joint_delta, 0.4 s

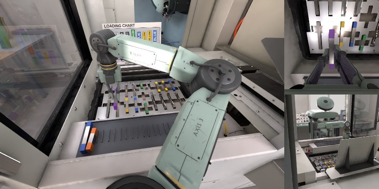R joints 50 112 -75 106 -64 97 61, 664 61 178, -1 0 -100, 0 -100 0, 14. Torso joints 617. Base. Head -8 41. Camera 240 -11 542, 75 -10 -66, -14 -99 0

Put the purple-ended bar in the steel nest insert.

R475455424503429442496486 B500500500
